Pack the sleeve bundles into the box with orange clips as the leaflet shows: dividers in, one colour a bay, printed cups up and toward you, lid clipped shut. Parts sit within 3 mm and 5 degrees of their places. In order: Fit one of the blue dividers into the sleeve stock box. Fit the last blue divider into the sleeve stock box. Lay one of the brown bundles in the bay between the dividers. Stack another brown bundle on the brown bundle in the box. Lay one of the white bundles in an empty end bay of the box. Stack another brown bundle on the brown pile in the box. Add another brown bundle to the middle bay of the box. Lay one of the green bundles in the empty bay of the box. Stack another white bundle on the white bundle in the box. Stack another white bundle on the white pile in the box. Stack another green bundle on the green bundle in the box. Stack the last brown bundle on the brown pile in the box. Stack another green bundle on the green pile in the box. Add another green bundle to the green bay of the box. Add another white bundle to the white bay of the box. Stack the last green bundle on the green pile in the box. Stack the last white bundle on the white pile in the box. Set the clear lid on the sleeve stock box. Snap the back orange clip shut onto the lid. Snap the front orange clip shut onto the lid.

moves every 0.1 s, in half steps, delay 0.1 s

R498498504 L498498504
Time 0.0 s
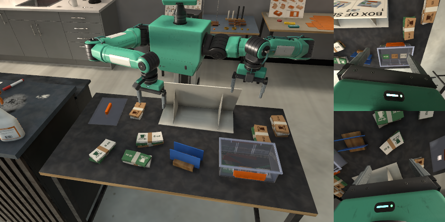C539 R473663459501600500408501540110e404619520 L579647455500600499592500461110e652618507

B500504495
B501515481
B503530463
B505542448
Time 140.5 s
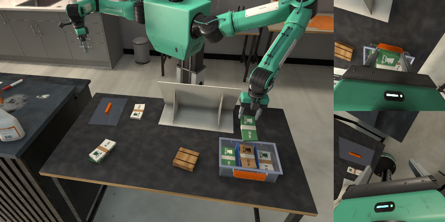C539 R366645581500600500455500590110e369604672 L585676446497600502599503487063e637573502

L427542444513504500500
L447542462512502499500
L470530479507500499500
L487514494
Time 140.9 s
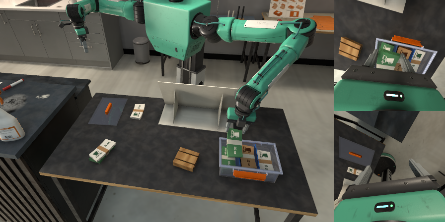C539 R366645580500600500455500590110e370604672 L568683432497599514599505486063e631592482

L497502501
hold
hold
hold
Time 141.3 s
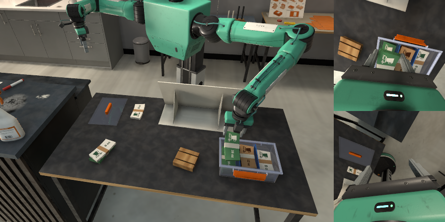C539 R366645581500600500455500590110e370604672 L565686430498599516599505486063e630595479

hold
hold
L499498502
hold
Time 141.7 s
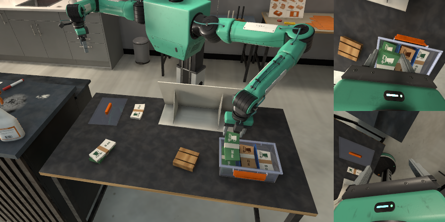C539 R366645581500600500455500590110e370604672 L565686430498599516599505486063e630595479

hold
hold
L502520501
L500542500501500498500
L499554502
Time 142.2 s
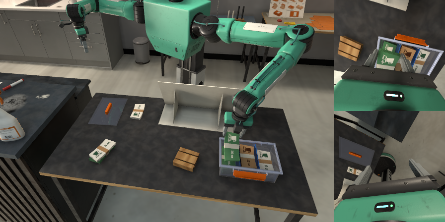C539 R366645581500600500455500590110e370604672 L565687430497599516599505486063e630596479

L499554502
L503540504
L501524503
hold
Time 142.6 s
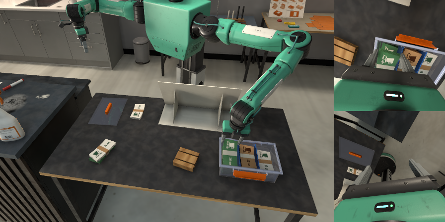C539 R366645581500600500455500590110e370604672 L564699430498599516599504486063e628601476

L501502503
hold
hold
L502498501501500498523
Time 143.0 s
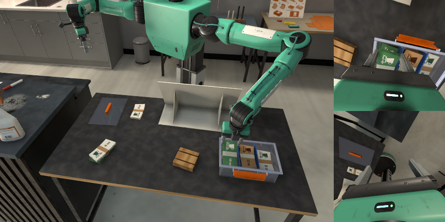C539 R366645581500600500456500590110e370604672 L564700430498599516599504486063e627601475

hold
hold
hold
hold
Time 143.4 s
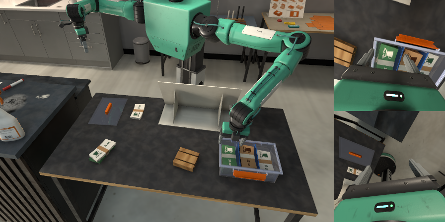C539 R366645581500600500455500590110e370604672 L565700430499599516599503486086e627601475

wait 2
L501482503
L501466503
L501460503
L501464503
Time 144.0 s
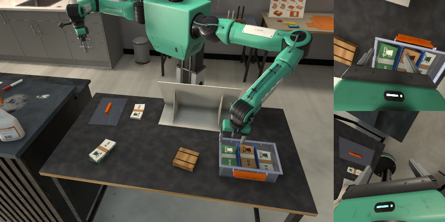C539 R366645581500600500455500590110e370604672 L565695430499599516599503486086e628600476

L501478503
hold
hold
hold
B500501500
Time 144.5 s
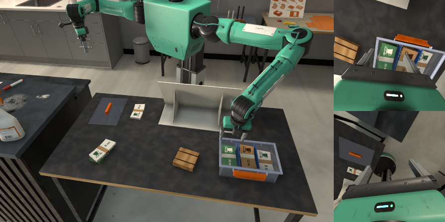C539 R366645581500600500456500590110e370604672 L565692430499599516599503486086e629598477

B500510500
B500525500
B500539500
L513508491501500503500 B500545500
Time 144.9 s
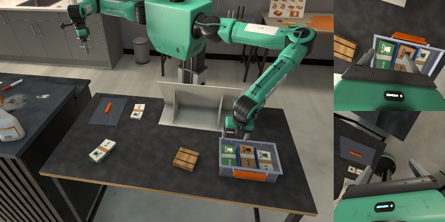C539 R369645578500600500456501590110e373604669 L568691427500599516599503486086e632598474

L510506494 B500543500
B500531500
B500514500
hold
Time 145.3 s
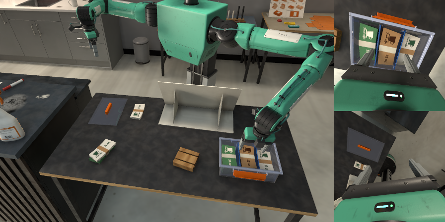C539 R385644564499600501455499589110e386604658 L584693414498599517599505486086e645598463

hold
hold
hold
hold
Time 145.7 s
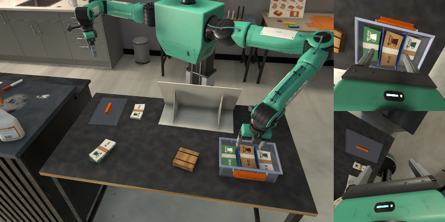C539 R382645567500600500456500590110e387604658 L581691416499599516599503486086e646598463

hold
hold
hold
hold
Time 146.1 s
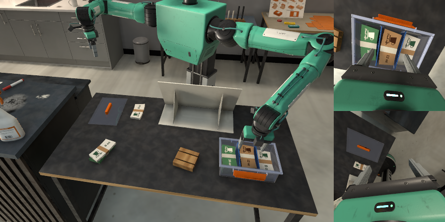C539 R383644566500600500455500590110e387604657 L582692415498599516599504486086e646598463

hold
L492500503
L472500507
L441500512502500501500
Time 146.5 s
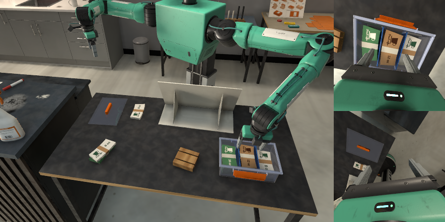C539 R383645566500600500455500590110e387604658 L580692416498599516599504486086e646598462

L412496518
L389488521500500500500
L374476523496500500500e447562448
L367464524492502498500e432556443
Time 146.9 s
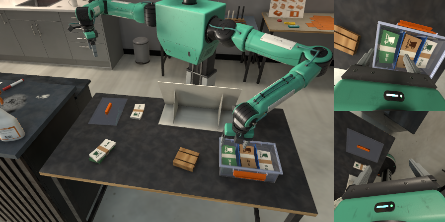C539 R383645566500600500456500590110e387604658 L560691419498599517599504486086e640609456

L363450524486502498500e418550439
L376446524484502497500e416538443
L398446519483500499500e427520453
L422452516485500499500e438510462
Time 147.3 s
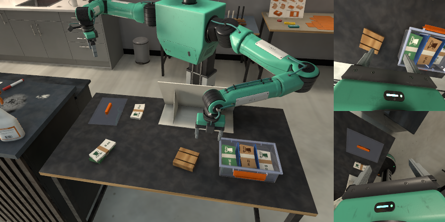C539 R383645566500600500455500590110e387604658 L532681423500600507599501485086e625619444

L450466512488500501500
L475480506
L494492504
hold
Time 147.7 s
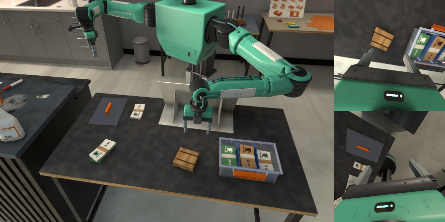C539 R383645566500600500455500590110e387604658 L522674425500600500599500485086e615620438

hold
hold
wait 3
L504498502
hold
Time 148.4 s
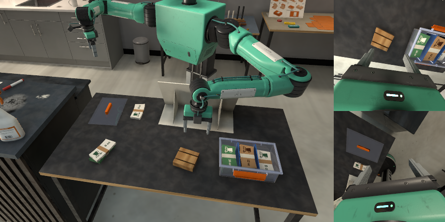C539 R383645566500600500456500590110e387604658 L523675425500600500599500485086e615620438

hold
L502500501
hold
L484504506498502499500
R504498500 L459510512496504500500
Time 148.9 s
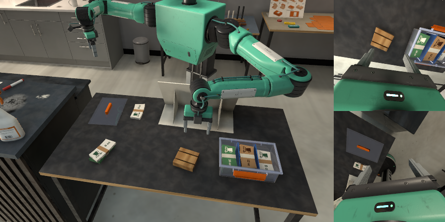C539 R383645566500600500455500590110e387604658 L523675425500600500599500485086e615620438

L424518520495508502500
L397526527493512501500
L379532532493514501500e379540470
L374532533492514503500e376536477
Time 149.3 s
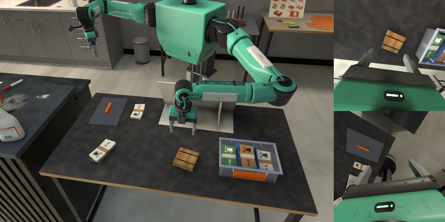C539 R383645566500600500456500590110e387604657 L508679428500600497598500480086e601627433

L374532533492514503500e372534486
L374532533491514505500e372534495
L374530533491514505500e372530504
L374532533491514505500e372526513
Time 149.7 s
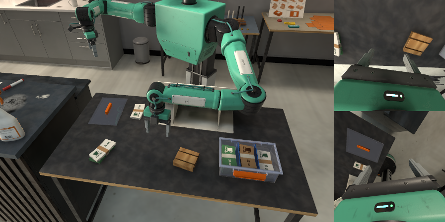C539 R383645566500600500455500590110e387604658 L476687436497600491595500469086e574634429

L372532533491514505500e371522521
L373532531491514505500e374520529
L373532531491514505500e377516537
L373532531491514505500e379512545
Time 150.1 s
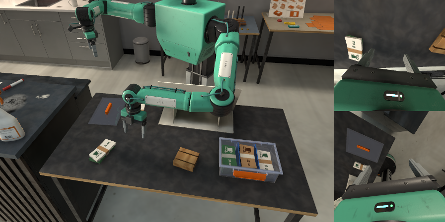C539 R383645566500600500455500590110e387604658 L448695443494599486591499459086e547639433

L377530531493514506500e385508552
L385528528493512506500e394506556
L408522521493510506500e417504549
L440514516496508505500
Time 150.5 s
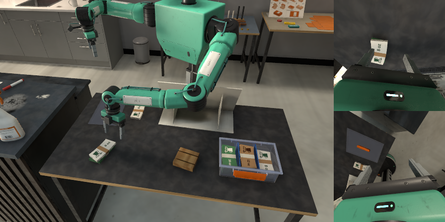C539 R383645566500600500456500590110e387604658 L424701448491598482587499452086e522641444

L471506506
hold
hold
hold
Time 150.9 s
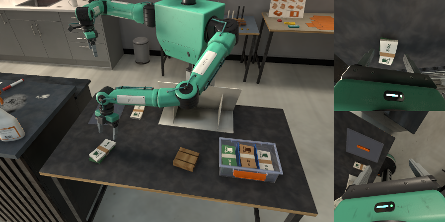C539 R383645566500600500455500590110e387604657 L416703451489597480586499448086e514641449

hold
hold
hold
R504496500 L504498497
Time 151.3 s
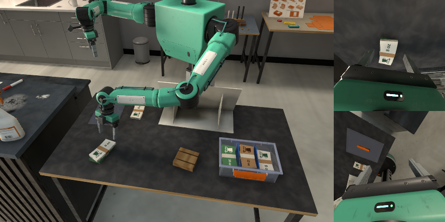C539 R383645566500600500455500590110e387604658 L416703451489597480586499448086e514641448

hold
hold
hold
L503516504
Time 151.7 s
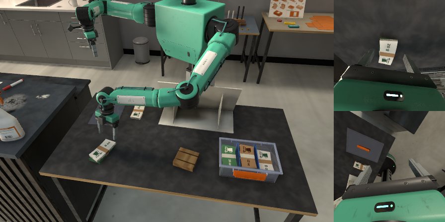C539 R383645566500600500455500590110e387604657 L416703450489597480586499449086e514641448

L501536507
L501552507
L499556506
L502548505
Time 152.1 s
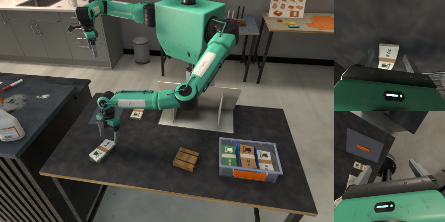C539 R383645566500600500455500590110e387604657 L415710451489597480586499449086e514644450

L504532502
R504498500 L504514500
hold
hold
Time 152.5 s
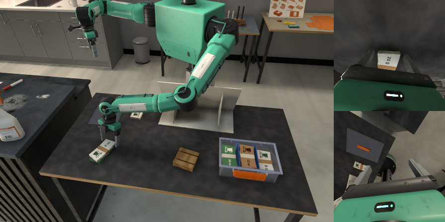C539 R383645566500600500455500590110e387604657 L416718452489597480586499449086e514648453

L502498501
L502498501500500500470
hold
hold
hold
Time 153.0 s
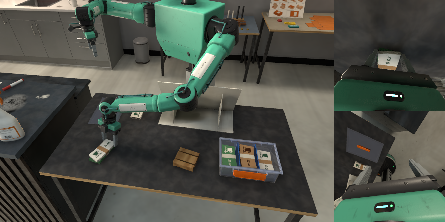C539 R383645566500600500455500590110e387604657 L415718452489597480586499449064e513648453

L504494500
L506472501e502484492
L514448498502504501504e510474478
L545432488503518499500e544468454
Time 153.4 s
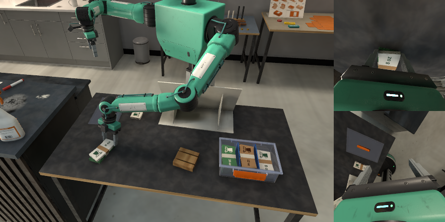C539 R383645566500600500455500590110e387604657 L416718452489597480586499449063e514647452

L583428479504534495500
L613442471505546494500
L631462466506554492500
L636474465506558492500e623472445
